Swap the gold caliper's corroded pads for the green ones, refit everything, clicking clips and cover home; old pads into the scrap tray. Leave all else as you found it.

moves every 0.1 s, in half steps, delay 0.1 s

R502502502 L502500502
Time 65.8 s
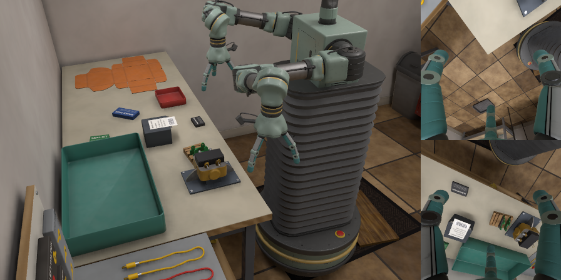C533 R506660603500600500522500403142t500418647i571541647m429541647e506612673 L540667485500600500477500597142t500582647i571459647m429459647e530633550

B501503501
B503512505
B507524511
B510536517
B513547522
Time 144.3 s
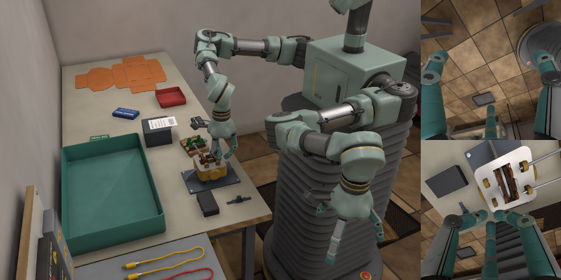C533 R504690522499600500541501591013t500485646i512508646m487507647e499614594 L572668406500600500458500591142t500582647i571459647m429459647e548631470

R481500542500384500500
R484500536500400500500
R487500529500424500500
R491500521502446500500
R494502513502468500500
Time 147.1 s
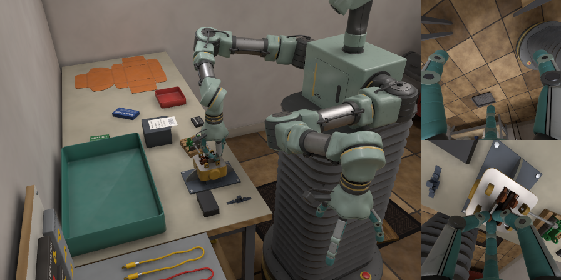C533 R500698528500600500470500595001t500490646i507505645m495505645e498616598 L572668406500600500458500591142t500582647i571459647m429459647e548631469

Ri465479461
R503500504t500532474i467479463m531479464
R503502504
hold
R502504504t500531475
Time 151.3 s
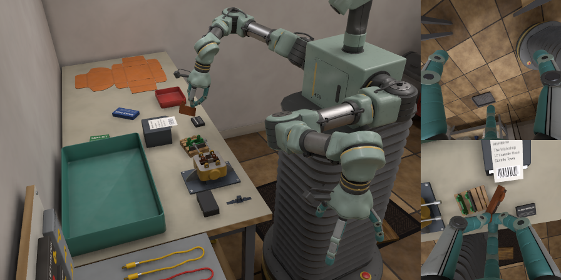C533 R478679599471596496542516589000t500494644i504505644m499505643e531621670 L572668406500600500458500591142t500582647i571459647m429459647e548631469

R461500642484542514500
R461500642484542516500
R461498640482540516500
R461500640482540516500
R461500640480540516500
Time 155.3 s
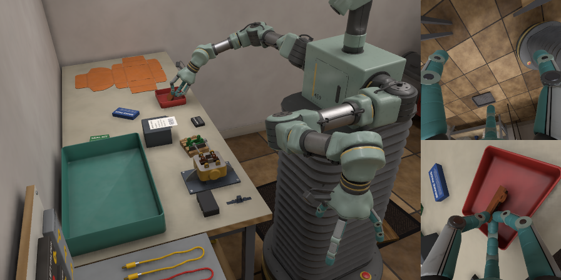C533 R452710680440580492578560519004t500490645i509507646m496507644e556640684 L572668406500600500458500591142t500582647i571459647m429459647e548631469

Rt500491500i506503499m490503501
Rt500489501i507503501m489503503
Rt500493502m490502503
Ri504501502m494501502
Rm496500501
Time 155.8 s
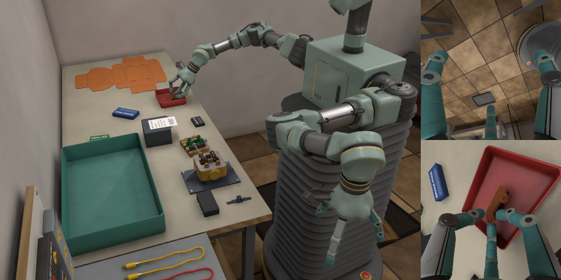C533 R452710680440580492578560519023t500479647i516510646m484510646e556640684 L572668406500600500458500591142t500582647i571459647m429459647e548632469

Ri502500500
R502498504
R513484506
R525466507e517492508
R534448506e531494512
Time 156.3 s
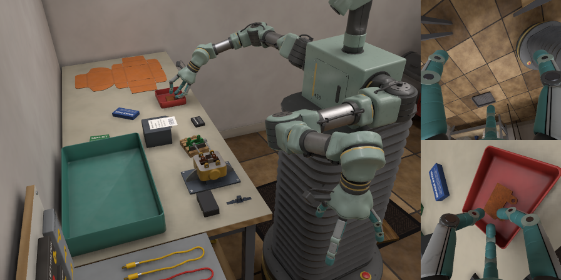C533 R454708680440580492578560519025t500480647i518510646m482510647e558641685 L572668406500600500458500591142t500582647i571459647m429459647e548632469

R536436502502498500500e531490512
R530428481506490497500e519492506
R525428457515480494500
R523444422523466489500
R527466394532456484500
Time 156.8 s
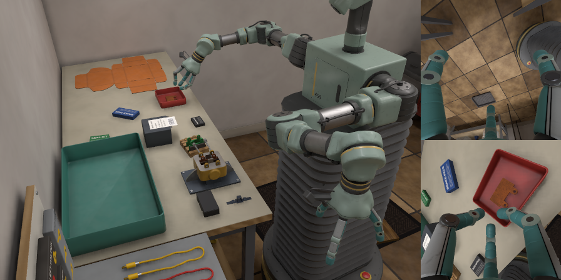C533 R460694674443582493577557529025t500480647i518510646m482510647e565640687 L572668406500600500458500591142t500582647i571459647m429459647e548631469

R529486377537446480500
R531496371537442480500
R532500369535438480500
R534502369533438478500
R532502369531436477500
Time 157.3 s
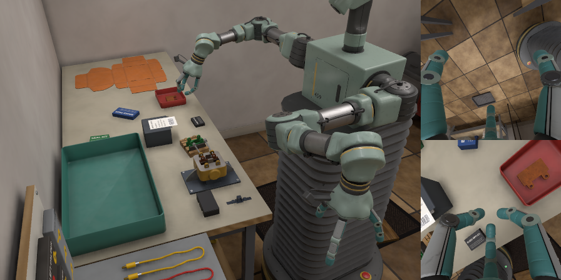C533 R466692648457590495563534569025t500480647i518510646m482510647e557634685 L572668406500600500458500591142t500582647i571459647m429459647e548632469

R532502369529436477500
R532502369527434479500
R532502369525434479500
R531500371521434478500e382472424 Le504514484
R531500371519434476500
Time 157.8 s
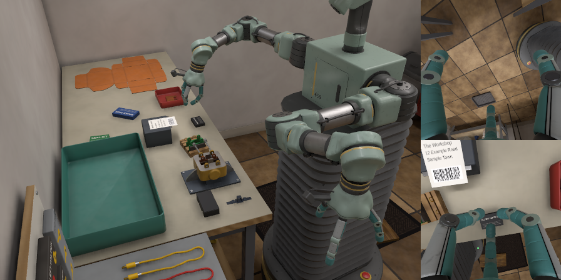C533 R473693621473596497528511595025t500480647i518510646m482510647e539631676 L572668406500600500458500591142t500582647i571459647m429459647e548631469

R531500371517432476500
R533500371515432476500
R533502375511434477500
R530502381509438479500e397470381
R526502398506446481500
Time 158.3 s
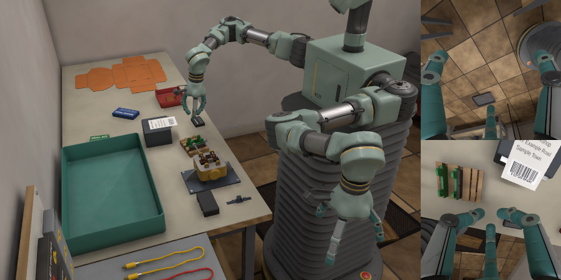C533 R480693594491600499482500598025t500480647i518510646m482510647e520625660 L572668406500600500458500591142t500582647i571459647m429459647e548631469

R522500416504454484500
R517500438501466488500
R514500453501474490500
R509500473501484494500
R505500489
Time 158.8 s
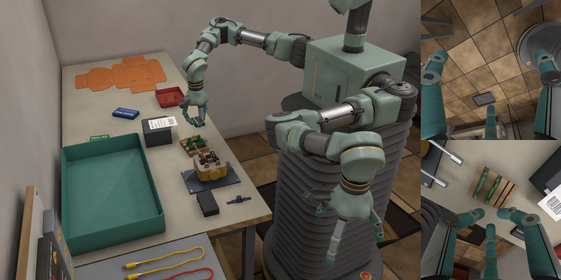C533 R483693581500600500458500591025t500480647i518510646m482510647e512622648 L572668406500600500458500591142t500582647i571459647m429459647e548631469

hold
hold
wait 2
R500518502t500505500i497498500m504498500
R498536502i496498500
R498554502
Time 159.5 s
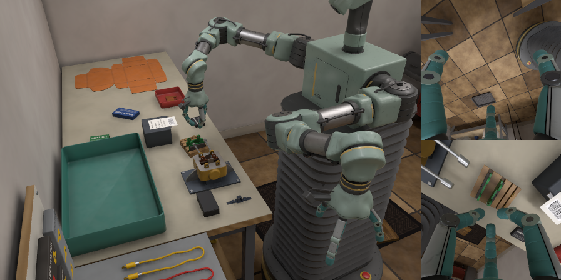C533 R483694580500600500457500590021t500482647i517509646m484509647e511623647 L572668406500600500458500591142t500582647i571459647m429459647e548631469

R498558502t500507497i492496497m509495496
R500554502t500501500i499499500m501500500
R500546502t500499500
R500538502
R502530504i501501501
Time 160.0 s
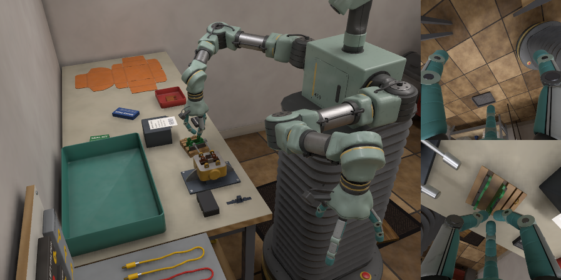C533 R483704580500600500457500590013t500485646i513507646m488507646e510628646 L572668406500600500458500591142t500582647i571459647m429459647e548631469

R502520504
hold
hold
R502500502
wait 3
Rt500504500i496498500m504498500
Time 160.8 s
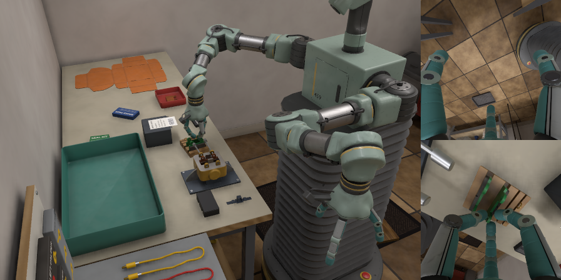C533 R483708580500600500457500590015t500485646i514508647m487508647e510629646 L572668406500600500458500591142t500582647i571459647m429459647e548631469

Ri495497500m504497500
Rt500505500i495497500m505497500
Rt500505500i495497500m505497500
Rt500499500i495497500m503498500
Rt500507496i490494494m509494494
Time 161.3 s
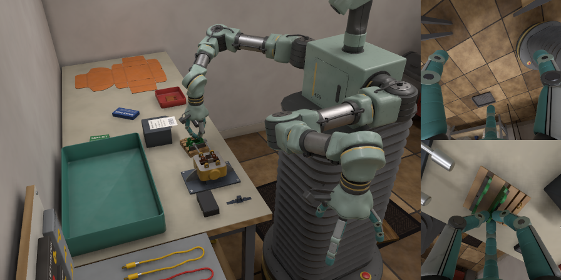C533 R483707579500600500457500590005t500489647i508505648m492505648e510629646 L572668406500600500458500591142t500582647i571459647m429459647e548631469

Rt500521487i475485479m524485480
Rt500532476i465479462m535479462
Rt500533474i464479458m537479459
Ri466479460m534479462
Rt500529478i467480464m532480466
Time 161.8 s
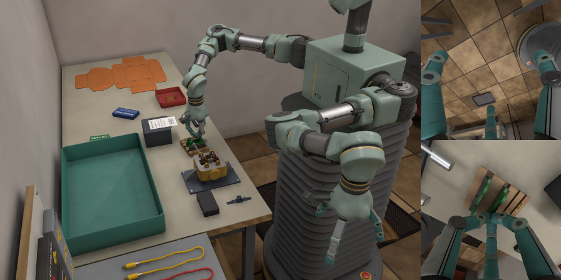C533 R483708580500600500457500591000t500492645i504504645m497504644e510629646 L572668406500600500458500591142t500582647i571459647m429459647e548631469

Rt500524484i472482472m527482474
Rt500522485i474484475m525484477
hold
hold
hold
R502498504
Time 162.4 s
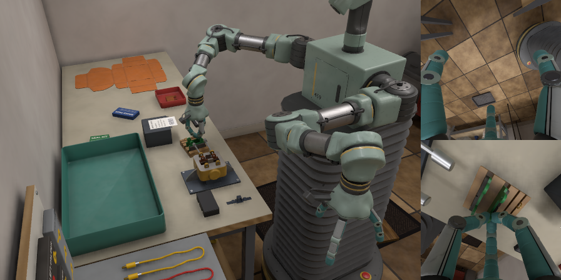C533 R483708580500600500457500590000t500491645i505504645m496504644e510629646 L572668406500600500458500591142t500582647i571459647m429459647e548631469

R502488504
R502474504
R502458504
R502446502
R502434504i473483475
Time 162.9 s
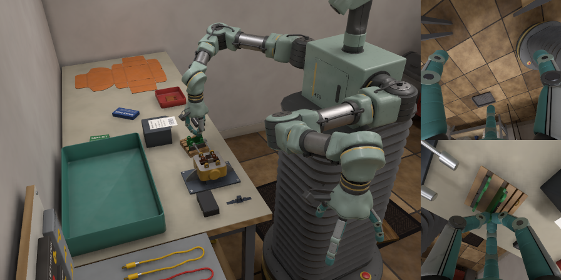C533 R483702580500600500457500590000t500492645i505504645m497504644e510626646 L572668406500600500458500591142t500582647i571459647m429459647e548631469

R502428504t500524483i471482472m527483474
R502436504t500527480i468481467m530481469
R502450504t500530477i465479462m533479464
R502472502t500531476i464479459m534479462
hold
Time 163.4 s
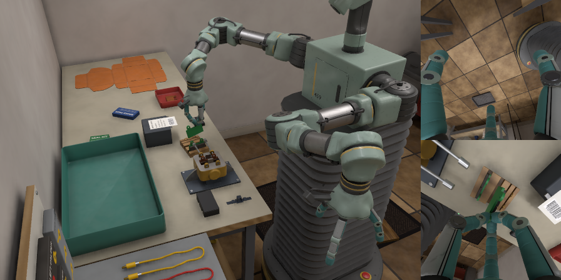C533 R483691580500600500457500590000t500492645i505503645m497504644e511621647 L572668406500600500458500591142t500582647i571459647m429459647e548631469

hold
hold
R504476498498502500500
R508454487
R517440456498506502500
R527446423498508502500
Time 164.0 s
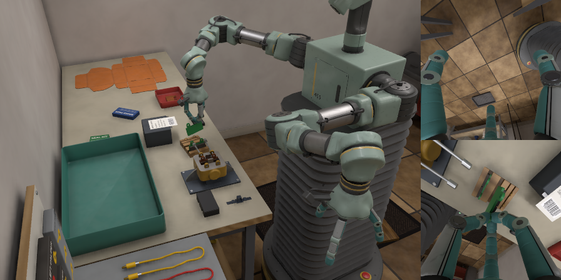C533 R483686578500600499458501591000t500492645i505503645m497504644e511619646 L572668406500600500458500591142t500582647i571459647m429459647e548631469

R537464394496512502500
R540482380496512500500
R543494374494514499500
R543498374494514501500
R543500378494514501500
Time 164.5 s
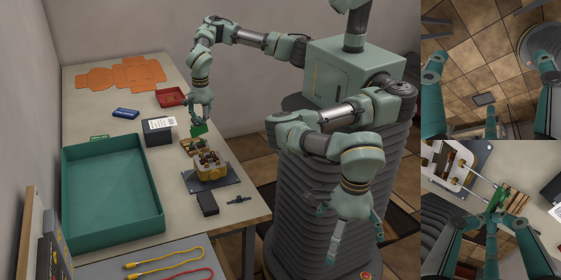C533 R490680556499600497466502594000t500492645i505503645m497504644e503616628 L572668405500600500458500591142t500582647i571459647m429459647e548631469

R542500384494514501500
R536502398496512500500
R530504413496510500500
R521508438
R517512460
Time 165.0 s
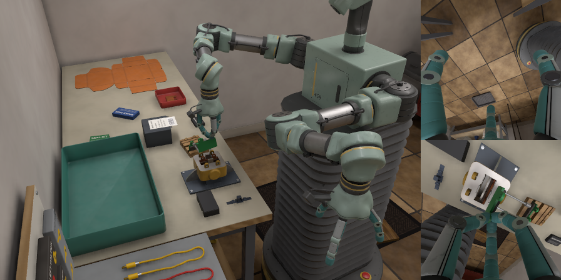C533 R497681534499600495474505596000t500492645i505503645m497504644e499617609 L572668405500600500458500591142t500582647i571459647m429459647e548631470

R510510483498502502500
hold
hold
R502500502
hold
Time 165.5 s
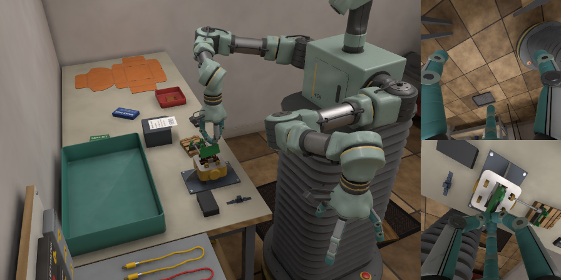C533 R499682530498600494475505597000t500492645i505503645m497504644e498618607 L572668406500600500458500591142t500582647i571459647m429459647e548631470

hold
hold
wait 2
R503514504498500502500
R505530505498500504500
R505540505
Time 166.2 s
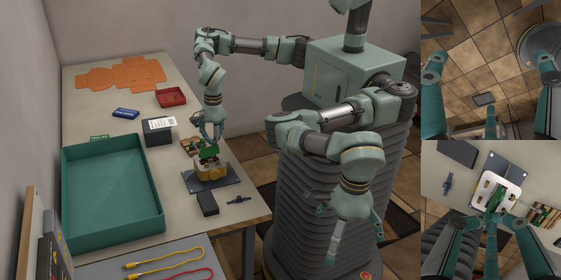C533 R499684530498600493475506597000t500492645i505503645m497504644e498619607 L572668406500600500458500591142t500582647i571459647m429459647e548631470

R504538504
R500524504
R498514502
R496504502500500502500
R498502502500500504500
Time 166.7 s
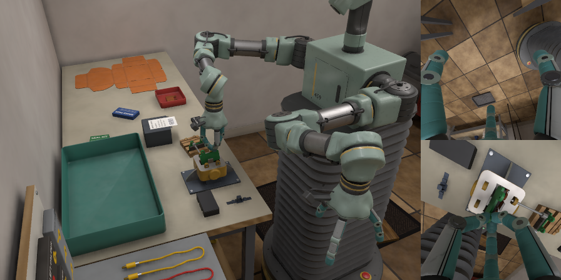C533 R498689530497600493475506597000t500492645i505503645m497504644e498622607 L572668406500600500458500591142t500582647i571459647m429459647e548631470

R500502502497500508500
R504502504497500510500
R505504505495500511500
R505506505497500512500
R506508503497500510500
